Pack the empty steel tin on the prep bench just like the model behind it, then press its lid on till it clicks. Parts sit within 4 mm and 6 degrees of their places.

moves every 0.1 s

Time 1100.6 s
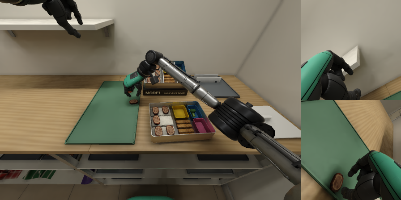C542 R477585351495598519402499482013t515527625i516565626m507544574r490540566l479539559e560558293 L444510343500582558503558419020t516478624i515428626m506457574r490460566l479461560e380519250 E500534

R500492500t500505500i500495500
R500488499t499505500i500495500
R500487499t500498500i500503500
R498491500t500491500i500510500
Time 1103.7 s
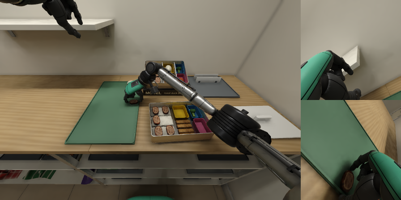C542 R477596352494598519402498482039t515511625i515585626m507544575r490540566l479539559e559564291 L444510343500582558503558419020t516478624i515428626m506457574r490460566l479461560e380519250 E500534

Rt500503500i500496500
Rt500503500i500496500
hold
Rt500498500i500496500
Ri500495500
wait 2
Ri500495500
Rt500499500
hold
Ri501495500
Rt500499500
Ri501495500
hold
Rt500499500i501494500
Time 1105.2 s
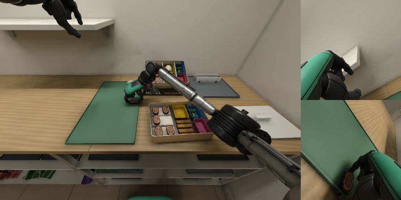C542 R477596352494598519402497482038t515509625i515580626m507544575r490540566l479539559e560564291 L444510343500582558503558419020t516478624i515428626m506457574r490460566l479461560e380519250 E500534

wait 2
Ri500494500
hold
Rt500499500i500494500
Rt500502499i501496499m500500499
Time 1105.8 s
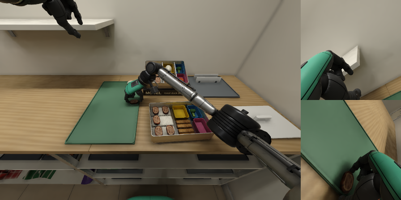C542 R477596352494598519402497482037t515509625i514578626m507544575r490540566l479539559e560564291 L444510343500582558503558419020t516478624i515428626m506457574r490460566l479461560e380519250 E500534

Rm500500498r500501499l500500499
Rt500502500i501496499r500501498
Rt500501500i501495500m500499498l500501498
hold
Rr500500499
Rt500501500
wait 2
Ri501495499
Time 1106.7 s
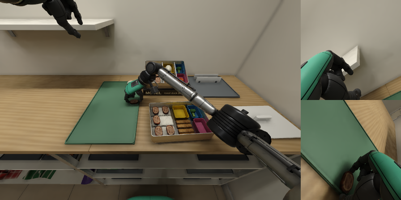C542 R477596352494598519402497482034t515512624i515578626m507543572r490541564l478540557e560564291 L444510343500582558503558419020t516478624i515428626m506457574r490460566l479461560e380519250 E500534

hold
hold
hold
R501494500
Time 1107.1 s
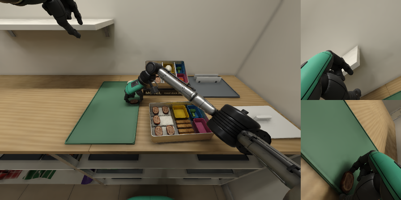C542 R477596352494598519402497482034t515512624i515577625m507543572r490541564l478540557e560564291 L444510343500582558503558419020t516478624i515428626m506457574r490460566l479461560e380519250 E500534

R501487500
R501478500501500499500i500495500
R501473500
R500475500500500499500t500501500
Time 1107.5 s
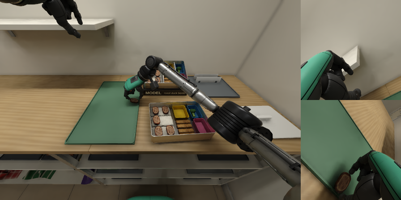C542 R477588352495598520402499482031t515512624i515573625m507543572r490541564l478540557e559560292 L444510343500582558503558419020t516478624i515428626m506457574r490460566l479461560e380519250 E500534

Rt500502500i500498500
R499497499t500501500i500501500m500500503r500500503l500499502
Rt500506500i500496500
hold
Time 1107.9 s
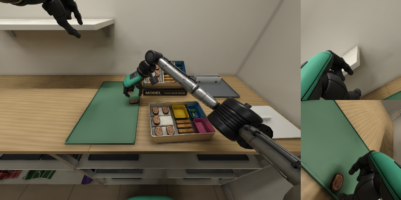C542 R477585352496598519402499482029t515514624i515572625m507543574r490540566l478539559e559559293 L444510343500582558503558419020t516478624i515428626m506457574r490460566l479461560e380519250 E500534

Rt500506500
Rt500505500i500496500
Rt500504500i500496500
Rt500504500i500496500
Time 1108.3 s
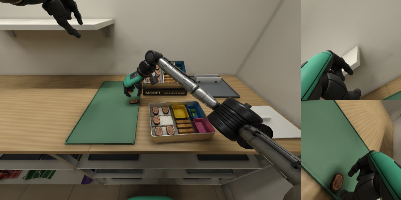C542 R477585352496598519402499482019t515521624i515566625m507543574r490541566l478539559e559559293 L444510343500582558503558419020t516478624i515428626m506457574r490460566l479461560e380519250 E500534

Rt499504500i500496500
R500498500t499505500i500496500
R500495500t499505500i500496500
R500491499t500505500i500496500
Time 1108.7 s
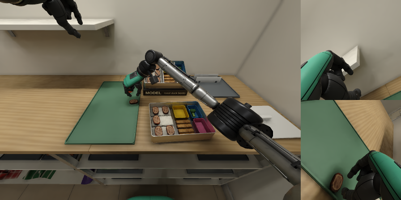C542 R477584352496598519402499482012t515526624i515562625m507543574r490541566l478539559e559558293 L444510343500582558503558419020t516478624i515428626m506457574r490460566l479461560e380519250 E500534

R500488499t500505500i500496500
R500487500t500499500i499507500
R498491501t500492500i499514500
R496496501500501500500t500485500i499519500
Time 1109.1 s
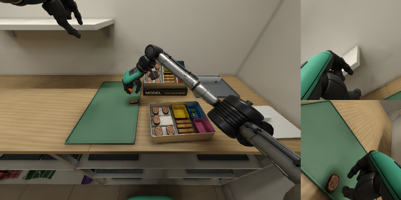C542 R477580352496598519402499482013t515527624i515566625m507543575r490541566l478539559e558556294 L444510343500582558503558419020t516478624i515428626m506457574r490460566l479461560e380519250 E500534

Rt500482500i500519500
Ri500513500
hold
hold
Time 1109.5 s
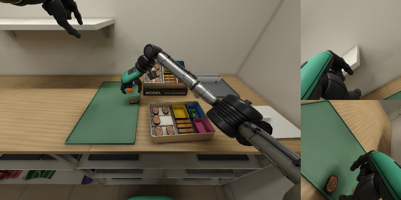C542 R476580352496598519401499483039t515510624i515584626m507543575r490541566l478539559e558556294 L444510343500582558503558419020t516478624i515428626m506457574r490460566l479461560e380519250 E500534

hold
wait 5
R502506499500500501500
R503513499500499502500
R503520500
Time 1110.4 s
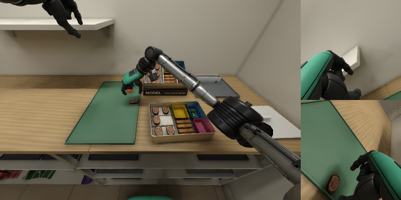C542 R477583352495598519402498483040t515509624i515585626m507543575r490541566l478539559e559558293 L444510343500582558503558419020t516478624i515428626m506457574r490460566l479461560e380519250 E500534

R501523500
R500525500
R500524499
R500519499
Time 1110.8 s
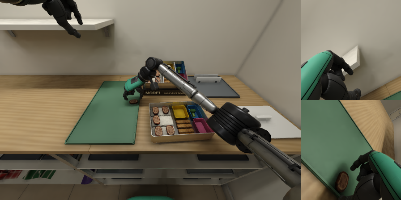C542 R477592352494598519402497482040t515509624i515585626m507543575r490541566l478539559e559563292 L444510343500582558503558419020t516478624i515428626m506457574r490460566l479461560e380519250 E500534

R500513500
R500507500
hold
hold
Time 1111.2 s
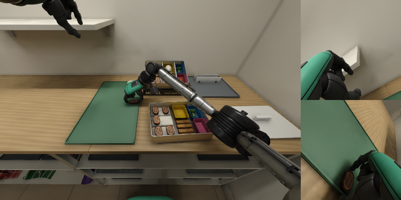C542 R477596352494598519402497482040t515509624i514585625m507543575r490541566l478539559e559564291 L444510343500582558503558419020t516478624i515428626m506457574r490460566l479461560e380519250 E500534

Rt500504500i500498500
Rt500507500i500495500
hold
Rt501500500
Ri501495500
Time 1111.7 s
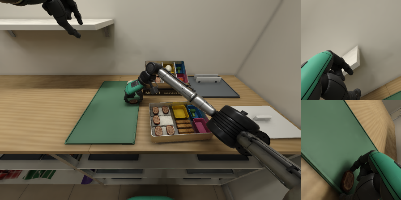C542 R477596352494598519402497482035t515512624i514582625m507543575r490541566l478539559e559564291 L444510343500582558503558419020t516478624i515428626m506457574r490460566l479461560e380519250 E500534

Ri501495500
Rt500499500i501495500
Ri501495500
Ri501495500
Ri500495500
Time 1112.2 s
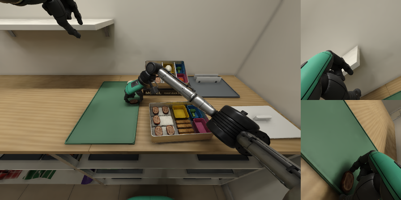C542 R477596352494598519402497482035t515511624i515579626m507543575r490541566l478539559e559564291 L444510343500582558503558419020t516478624i515428626m506457574r490460566l479461560e380519250 E500534

Ri500495500
Ri500494500
hold
Ri501494500
Rt500503500i501496499m500500499r500500499
Rm500500498r500500498l501501499
hold
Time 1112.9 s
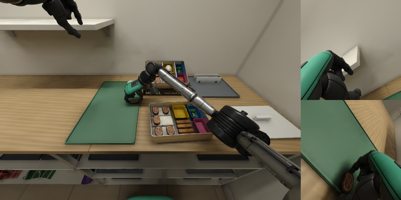C542 R477596352494598519402497482033t515512624i515577625m507543573r490541565l479539559e559564291 L444510343500582558503558419020t516478624i515428626m506457574r490460566l479461560e380519250 E500534

Rm500500498r500500498l501500498
Rl500500499
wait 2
R501494500
R501487500500500499500
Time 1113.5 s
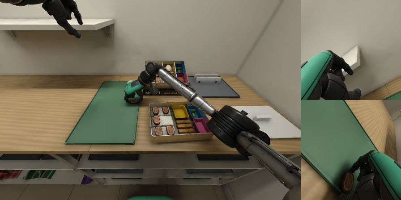C542 R477595352494598519402497482032t515513624i515577625m507543572r490541564l479539558e559564291 L444510343500582558503558419020t516478624i515428626m506457574r490460566l479461560e380519250 E500534

R500478501
R499473500500500499500
R499475500t500501500i500498500
Ri500498500
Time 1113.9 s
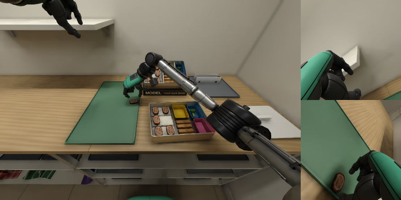C542 R477586352495598519402499482030t515514624i515573625m507543572r490541564l479539558e558560293 L444510343500582558503558419020t516478624i515428626m506457574r490460566l479461560e380519250 E500534

Rt500503500m499500503r500500502l500500502
R500500499t500505500i500496501
Rt500505500
Rt500505500i500496500
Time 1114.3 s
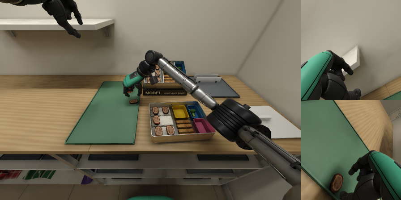C542 R477585352495598519402499482024t515518625i515571626m506543574r490541566l478539559e558559293 L444510343500582558503558419020t516478624i515428626m506457574r490460566l479461560e380519250 E500534

Rt500505500i500494500
Rt500505500i500494500
Rt500505500i500495500
Rt499505500i500493500
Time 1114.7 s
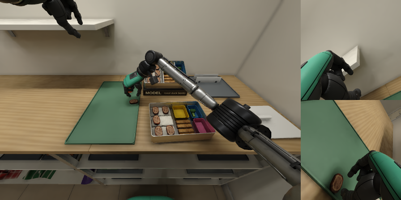C542 R477585352495598519402499482015t515523625i515564626m506543575r490541566l478539559e558559293 L444510343500582558503558419020t516478624i515428626m506457574r490460566l479461560e380519250 E500534

Rt499505500i500494500
R500498500t500505500i501494500
R500495500t500505500i501493500
R500492500t500505500i501493500
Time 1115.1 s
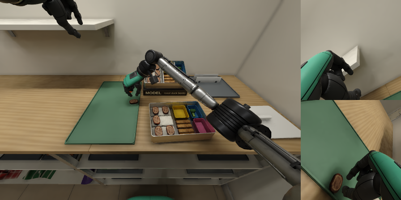C542 R477584352495598519402499482006t515529625i516557626m506543575r490541566l478539559e558559293 L444510343500582558503558419020t516478624i515428626m506457574r490460566l479461560e380519250 E500534

R500488499t500505500i500493499
R500487499t500501500i499503500
R498491500500501499500t500494500i498517501
R497497501500502499500t500488500i498521500
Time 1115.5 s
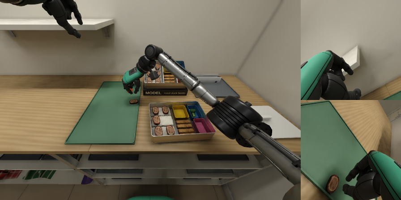C542 R476580352496598519401499483004t515532625i516558626m506543575r490541566l478539559e558557294 L444510343500582558503558419020t516478624i515428626m506457574r490460566l479461560e380519250 E500534

Rt500484500i499521499
Rt500482500i500519499
Rt500486500i500514500
Ri500508500
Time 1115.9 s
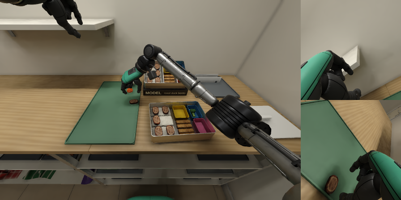C542 R476580352496598519401499484036t515512625i515583626m506543575r490541566l478539559e557557294 L444510343500582558503558419020t516478624i515428626m506457574r490460566l479461560e380519250 E500534

hold
hold
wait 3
R500499500
R501502500500499501500
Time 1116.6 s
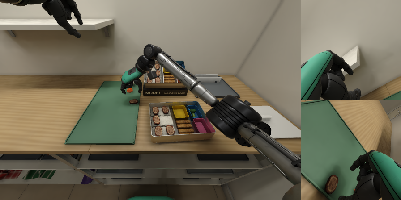C542 R476580352496598519401499484041t515508625i515585626m506543575r490541566l478539559e557557294 L444510343500582558503558419020t516478624i515428626m506457574r490460566l479461560e380519250 E500534

R503509500500499502500
R504516500500499502500
R503521500
R501524500
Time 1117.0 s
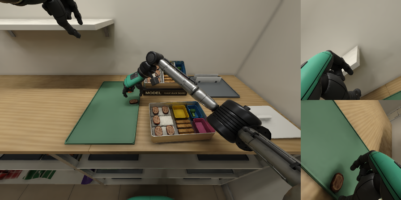C542 R477587352494598519402497483041t515508625i515585626m506543575r490541566l478539559e559560293 L444510343500582558503558419020t516478624i515428626m506457574r490460566l479461560e380519250 E500534

R500525500
R500522499
R500516500
R500510500
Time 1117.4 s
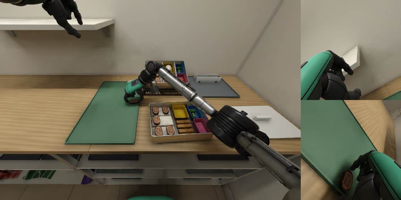C542 R477595352494598519402497483041t515508625i515585626m506543575r490541566l478539559e559564291 L444510343500582558503558419020t516478624i515428626m506457574r490460566l479461560e380519250 E500534

hold
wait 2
Rt500504500i500496500
hold
Rt500504500
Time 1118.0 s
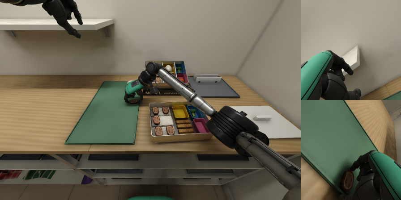C542 R477596352494598519402497483036t515512625i515583626m506543575r490541566l478539559e559565291 L444510343500582558503558419020t516478624i515428626m506457574r490460566l479461560e380519250 E500534

Rt500503500i500496500
Rt500503500i500496500
Ri500496500
Rt500498500i500495500
hold
Ri500494500
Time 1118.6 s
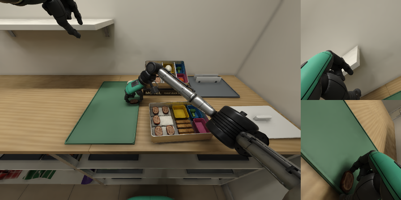C542 R477596352494598519402497483035t515511625i514579626m506543575r490541566l478539559e559565291 L444510343500582558503558419020t516478624i515428626m506457574r490460566l479461560e380519250 E500534

Rt500501500i500498500
Rt501502500i501498500m500500498r500500499l501500499
Rt501503499i501498499
Rm501500498r500500498l500500498
Rt500502500i500497500m501500498
Ri500497500l500500499
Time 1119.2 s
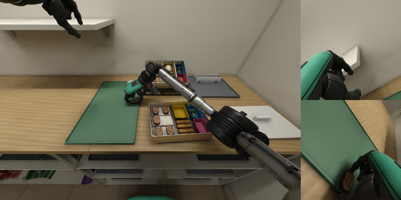C542 R477596352494598519402497483033t515513624i515578625m507543572r490540564l478539558e559565291 L444510343500582558503558419020t516478624i515428626m506457574r490460566l479461560e380519250 E500534

hold
hold
R500494500
R500487500
R500478500500500499500
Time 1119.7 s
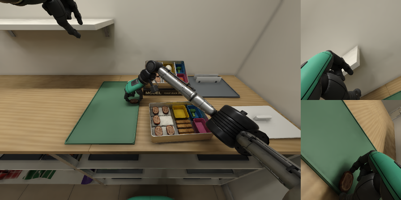C542 R477593352494598519401497483031t515514625i515577625m507543571r490540564l479539557e559564291 L444510343500582558503558419020t516478624i515428626m506457574r490460566l479461560e380519250 E500534

R500473499t500502500i500497500
R500476499500500499500
R500487500t500502500
Rt500503500i500498500m499500503r500500502l500500502
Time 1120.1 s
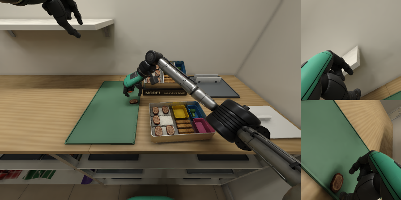C542 R477585352495598519401499483028t515516625i515574625m507543571r490540564l479539557e558560293 L444510343500581558503558419020t516478624i515428626m506457574r490460566l479461560e380519250 E500534

R500500500t500505500i500495500
Rt500505500r500500502
Rt500505500i500495500
R500499500t500505500i500495500
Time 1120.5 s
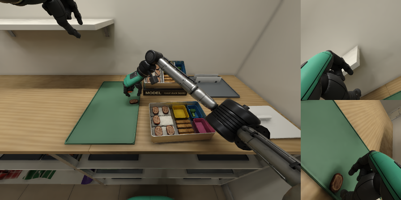C542 R477585352495598519401499483020t516521625i515570625m506543574r490540566l478539559e558560293 L444510343500582558503558419020t516478624i515428626m506457574r490460566l479461560e380519250 E500534

Rt500505500i500495500
Rt500505500i500495500
Rt499505500i500495500
R500498500t499505500i500495500
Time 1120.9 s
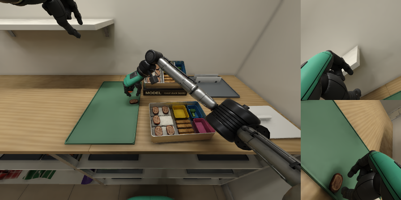C542 R477585352495598519401499483012t515527625i515564626m506543574r490540566l478539559e558560293 L444510343500582558503558419020t516478624i515428626m506457574r490460566l479461560e380519250 E500534

R500495500t499505500i500495500
R500491499t500505500i500495500
R500488499t500506500i500495500
R499488500t500496500i499506500
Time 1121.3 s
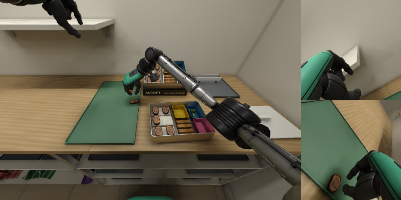C542 R477582352495598519401499483003t515533625i516558626m506543574r490540566l478539559e558558293 L444510343500582558503558419020t516478624i515428626m506457574r490460566l479461560e380519250 E500534

R498492500500501500500t500489500i499513500
R497497500t500483500i499519500
Rt500482500i500519500
Rt500485500i500516500
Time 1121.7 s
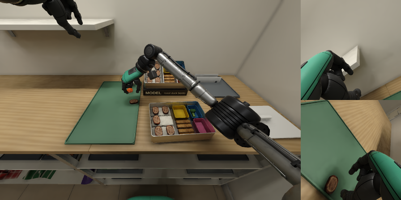C542 R476580352496598519401499484027t515518625i515576626m506543574r490540566l478539559e557557294 L444510343500582558503558419020t516478624i515428626m506457574r490460566l479461560e380519250 E500534

R500500500
hold
hold
hold
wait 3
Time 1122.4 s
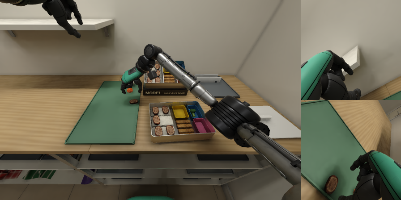C542 R476580352496598519401499484041t515508625i515585626m506543574r490540566l478539559e557557294 L444510343500582558503558419020t516478624i515428626m506457574r490460566l479461560e380519250 E500534

R502506500
R504513500500499501500
R504520500
R502523500
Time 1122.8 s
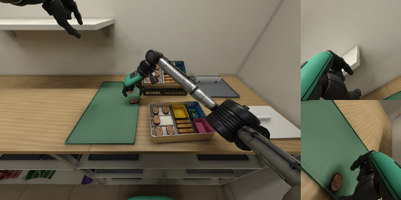C542 R477586352494598519402498483041t515508625i515585626m506543574r490540566l478539559e558560293 L444510343500582558503558419020t516478624i515428626m506457574r490460566l479461560e380519250 E500534

R501525499
R500524499
R500519500
R500513500
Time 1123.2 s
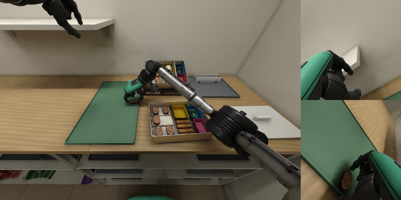C542 R477595352494598519401498483041t515508625i515585626m506543574r490540566l478539559e558564291 L444510343500582558503558419020t516478624i515428626m506457574r490460566l479461560e380519250 E500534

R500506500
hold
hold
Rt500503500i500497500
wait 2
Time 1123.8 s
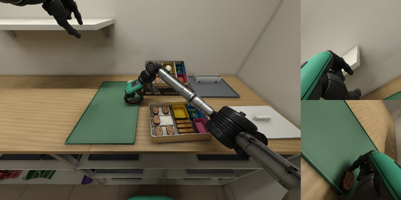C542 R477596352494598519401498483038t515511625i515585626m506543574r490540566l478539559e558565291 L444510343500582558503558419020t516478624i515428626m506457574r490460566l479461560e380519250 E500534

Rt500503500i500496500
hold
Ri500496500
Rt500503500i500496500
Ri500496500
Ri500496500
Rt500498500i500495500
hold
Ri501495500
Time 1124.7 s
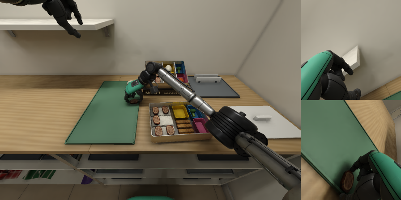C542 R477596352494598519401498483035t515512625i514580626m506543574r490540566l478539559e558565291 L444510343500582558503558419020t516478624i515428626m506457574r490460566l479461560e380519250 E500534

Ri501494500
hold
Ri500494500
R501501500t501501499i501497499m500500499
Rr500500499l501500499
Rt500502499i501496499m500500498r500500498
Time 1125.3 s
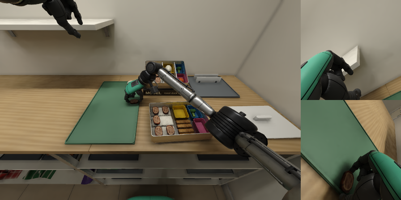C542 R477596352494598519401498483033t515512624i515578625m506543573r490540566l479539559e558565291 L444510343500582558503558419020t516478624i515428626m506457574r490460566l479461560e380519250 E500534

Rt500502500l500500498
hold
Rr500500499l500500499
Rm500500499
hold
R501497500
R501491500
